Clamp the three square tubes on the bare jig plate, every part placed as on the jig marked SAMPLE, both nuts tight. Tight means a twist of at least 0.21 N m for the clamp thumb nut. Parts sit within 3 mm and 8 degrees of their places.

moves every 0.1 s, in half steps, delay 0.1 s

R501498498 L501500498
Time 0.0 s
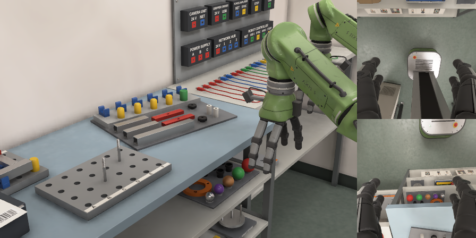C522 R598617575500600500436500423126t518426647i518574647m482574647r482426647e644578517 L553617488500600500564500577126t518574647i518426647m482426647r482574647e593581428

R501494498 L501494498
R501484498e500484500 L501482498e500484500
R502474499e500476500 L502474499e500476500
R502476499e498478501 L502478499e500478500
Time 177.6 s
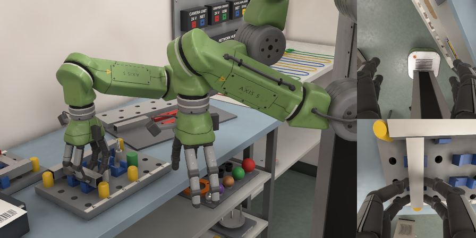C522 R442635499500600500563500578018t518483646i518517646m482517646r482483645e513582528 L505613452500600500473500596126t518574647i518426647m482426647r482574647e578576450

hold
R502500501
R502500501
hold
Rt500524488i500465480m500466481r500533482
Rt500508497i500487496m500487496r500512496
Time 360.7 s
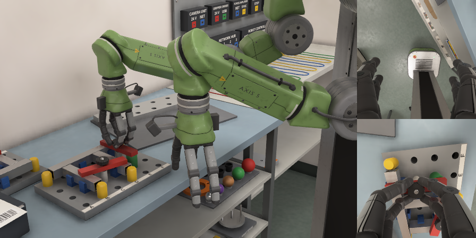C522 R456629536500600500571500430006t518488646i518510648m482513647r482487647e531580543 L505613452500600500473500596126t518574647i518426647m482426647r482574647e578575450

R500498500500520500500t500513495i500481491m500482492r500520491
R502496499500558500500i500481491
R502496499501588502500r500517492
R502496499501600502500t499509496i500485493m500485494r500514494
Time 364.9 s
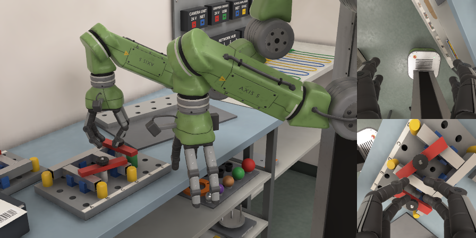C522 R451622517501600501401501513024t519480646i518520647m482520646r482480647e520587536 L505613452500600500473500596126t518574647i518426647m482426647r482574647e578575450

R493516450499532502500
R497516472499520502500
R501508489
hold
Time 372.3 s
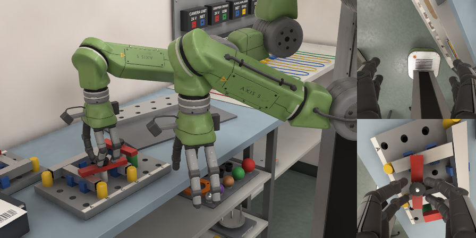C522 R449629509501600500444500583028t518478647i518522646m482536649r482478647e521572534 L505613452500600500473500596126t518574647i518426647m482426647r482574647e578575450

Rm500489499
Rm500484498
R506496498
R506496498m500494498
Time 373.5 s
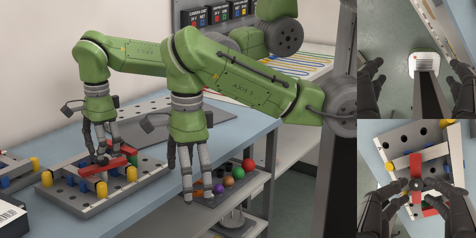C522 R450622511500600500445500584028t518478647i518522646m482522646r482478647e523569535 L500611452501600500479500598112t518564647i518436647m482436647r482564647e572573451

R514474581500522500500 L431494506501520502500t500494500i500511500m500511500r500489500
R518486599502526499500 L425498508501522502500t500495500i500511500m500511500r500489500
R520494611502528499500 L424498510499522502500t500495500i500511500m500511500r500489500
R521496617501528498500 L423498513499524502500t500493500i500511500m500511500r500489500
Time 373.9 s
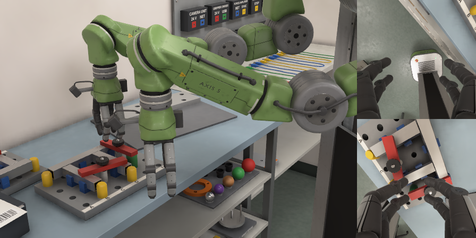C522 R453618531499600500461500592028t518478647i518522646m482522646r482478647e529569542 L484611454501600500494500600091t518556647i518449647m482449647r482551647e557571451

R522498618501530498500 L424498518501526504500t500492500i500511500m500511500r500489500
R521500617502530499500 L427498522501526504500t500492500i500511500m500511500r500489500
R523502616502530499500 L429498530501528502500t500492500i500512500m500512500r500488500
R524500618502530499500 L434498539501530502500t500491500i500512500m500512500r500488500
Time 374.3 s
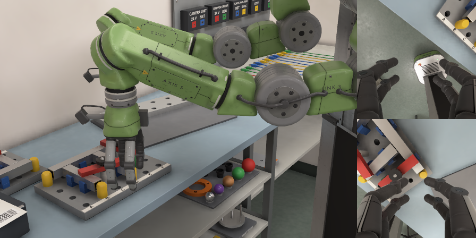C522 R458618556500600500482500598028t518478647i518522646m482522646r482478647e534569548 L468611459502600500513500599069t518547647i518462647m482462647r482538647e541568453

R520500613502530499500 L441498549501530504500t500491500i500512500m500512500r500488500
R520500604502526499500 L447498556501530504500t500490500i500512500m500512500r500487500
R519500592502524499500 L455500564501530504500t500488500i500512500m500512500r500488500
R518500580502520499500 L465500570501528504500t500488500i500506500m500506500r500494500
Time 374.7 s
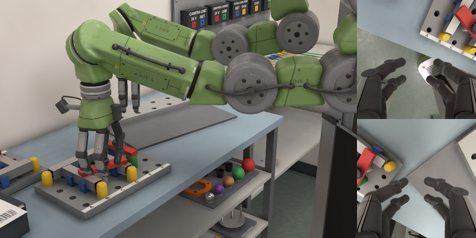C522 R462618579500600499502501600028t518478647i518522646m482522646r482478647e534568553 L455611471501600500535500594042t518534647i518476647m482476647r482524647e530564459

R514506560502516499500 L474502571501528502500t500487500i500505500m500505500r500496500
R509510541502512499500 L481504574501526502500t500496499i500506498m500506498r500493498
R506508521 L486506576501526502500t500487495i500521492m500521492r500479492
L490508579502524501500t500496500i500500499m500500499r500500499
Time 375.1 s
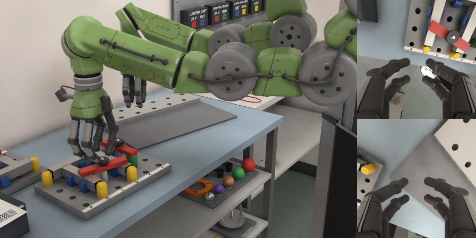C522 R463620589500600500511500599028t518478647i518522646m482522646r482478647e533569556 L450612487501600499553500585021t518522646i518486645m482486645r482514645e524560466

L496512578502524501500t500491498i500509497m500509497r500492497
L500516577501522504500t500502502i500489504m500489504r500511504
L501524572501520504500
Re494514502 L501532564502518501500e488478532
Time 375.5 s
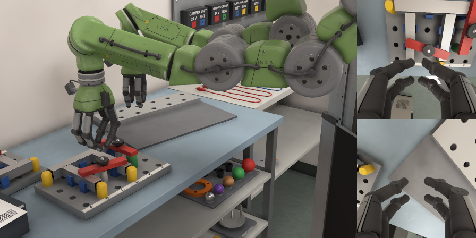C522 R463620589500600500511500599028t518478647i518522646m482522646r482478647e533569556 L449616503500600499566501575018t518518646i518484646m482484646r482516646e521559475

L501538543502514501500e491484521
L502538522e496504509
L504526507e499514504
Le498506501
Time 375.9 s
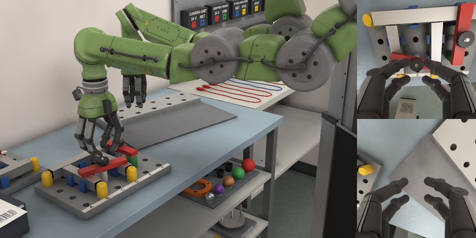C522 R463620589500600500511500599028t518478647i518522646m482522646r482478647e532571556 L449623510500600500570500571023t518520646i518481647m482481647r482519647e520557478

hold
hold
hold
hold
R499500498
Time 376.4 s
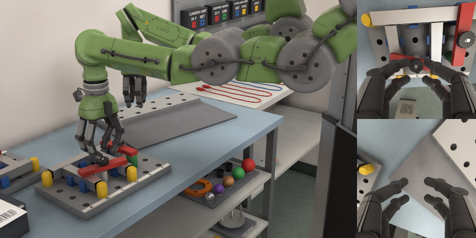C522 R463620589500600500511500599028t518478647i518522646m482522646r482478647e532571556 L449623510500600500570500571023t518520646i518481647m482481647r482519647e520558478

L503496497
hold
hold
hold
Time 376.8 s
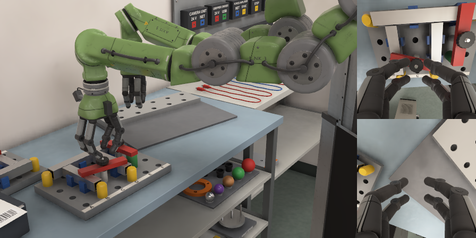C522 R463620588500600500511500599028t518478647i518522646m482522646r482478647e532571556 L449623509500600500570500571023t518520646i518481647m482481647r482519647e520558478

L504510499
R502498499 L504522499
L503526497
L501522498
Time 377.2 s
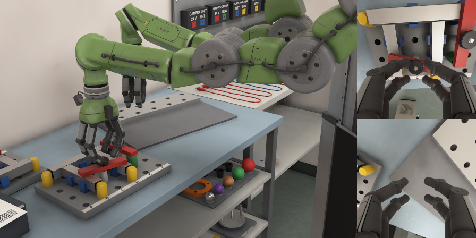C522 R463620589500600500511500599028t518478647i518522646m482522646r482478647e532571556 L449627509500600500570500571023t518520646i518481647m482481647r482519647e520559478

L503516497
L504508499
L504504499
hold
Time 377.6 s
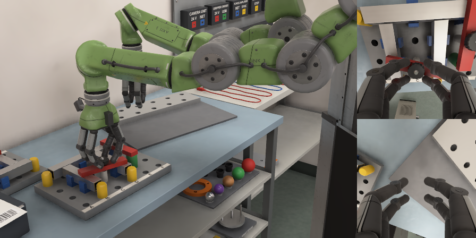C522 R463620589500600500511500599028t518478647i518522646m482522646r482478647e532571556 L449629509500600500570500571023t518520646i518481647m482481647r482519647e520560478

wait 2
Lt500496500i500505500m500505500r500495500
hold
Lt500496500i500505500m500505500r500495500
Lt500496500i500505500m500505500r500495500
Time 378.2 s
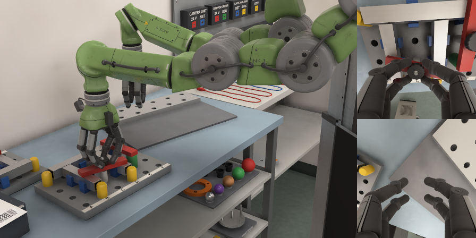C522 R463620589500600500511500599028t518478647i518522646m482522646r482478647e532571556 L449630509500600500570500571015t518516646i518485647m482485647r482515647e520560478

Lt500496500i500505500m500505500r500495500
Lt500496500i500501500m500505500r500495500
Lt500496500m500500499r500500499
Lt500498499i500507498m500506498r500494498
Lt500494497i500515494m500513494r500487494
Lt500491495i500519491m500518492r500483492
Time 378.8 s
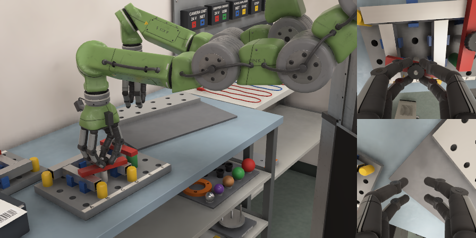C522 R463620589500600500511500599028t518478647i518522646m482522646r482478647e532571556 L449629509500600500570500571009t518512646i518486647m482487647r482512647e520560478

L504498499500476500500t500493497i500514494m500514494r500487495
L504496499500434500500t500492497i500514495r500487495
L504496499500404500500t500491496i500515494m500515494r500487495
L504496499500394500500t499490496i500516493m500515493r500486493
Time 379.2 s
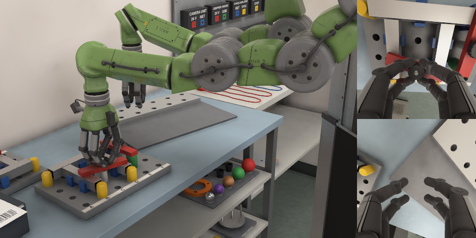C522 R463620589500600500511500599028t518478647i518522646m482522646r482478647e532571556 L449630509500600500545500590003t519510645i518491646m482491646r482508646e520562478

L504496499500416500500i500515493m500517493r500485493
L504496501500456500500t499489495i500514493m500518492
Lr500488494
Lr500488494
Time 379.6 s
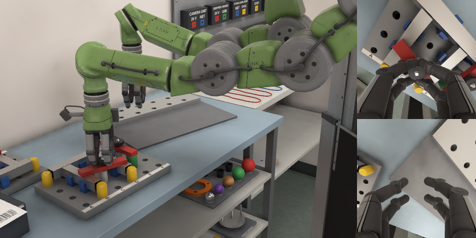C522 R463620589500600500511500599028t518478647i518522646m482522646r482478647e532571556 L449630509500600500500500600000t519509645i518497644m482491646r482503644e520563478

hold
L504494499501470502500
L504494499501428502500
L504494499500398500500
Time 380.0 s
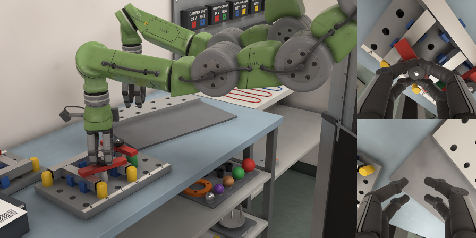C522 R463620589500600500511500599028t518478647i518522646m482522646r482478647e532571556 L449630509500600500478500598000t519508645i518497644m482492646r482503644e520564478

L504492499500388500500
L504492501501410502500
L504492501501454502500
hold
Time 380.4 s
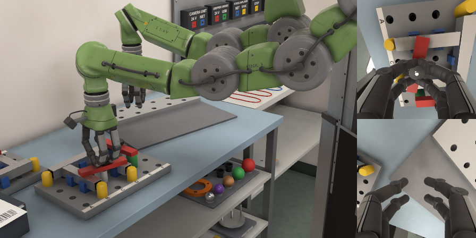C522 R463620589500600500511500599028t518478647i518522646m482522646r482478647e532571556 L449630509500600500428500570000t520508645i518496644m482493645r482504645e520566478

hold
hold
L504492499500454500500
L504492499500408500500
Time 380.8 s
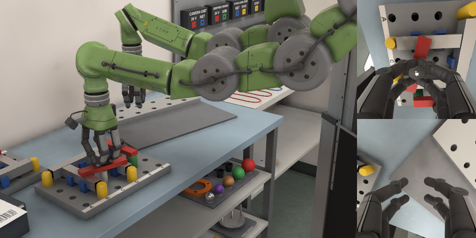C522 R463620589500600500511500599028t518478647i518522646m482522646r482478647e532571556 L449630509500600500420500560000t520508645i518496644m482493645r482505645e520566478

L502492499500390500500
L502492499499390502500
L502492499499390502500
L504492499500398500500
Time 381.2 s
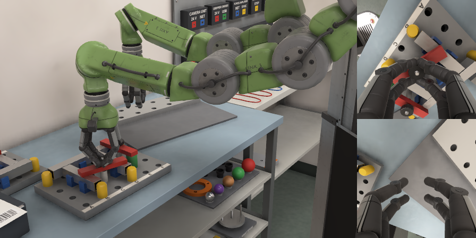C522 R463620589500600500511500599028t518478647i518522646m482522646r482478647e532571556 L449630509500600500401500484000t520507644i518494645m482494645r482506645e520568478

L503492497500436500500
L503492497500476500500
hold
hold
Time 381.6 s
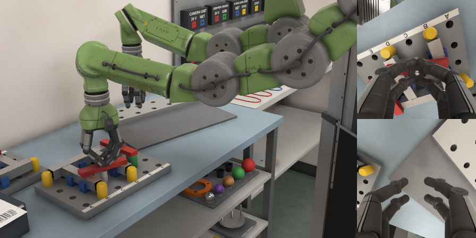C522 R463620589500600500511500599028t518478647i518522646m482522646r482478647e532571556 L449630509500600500410500457000t520507644i518494645m482494645r482507645e520569478

L503492497500452500500
L503492497500404500500
L503492497498384501500
L503492497498382501500
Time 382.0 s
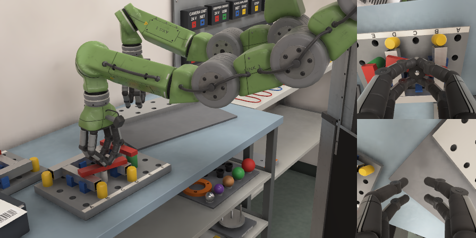C522 R463620589500600500511500599028t518478647i518522646m482522646r482478647e532571556 L449630510500600500446500416000t520506644i518494645m482494645r482507645e520570478

L503492497500382500500
L505490496500390500500
L505492496500430500500
L506492498
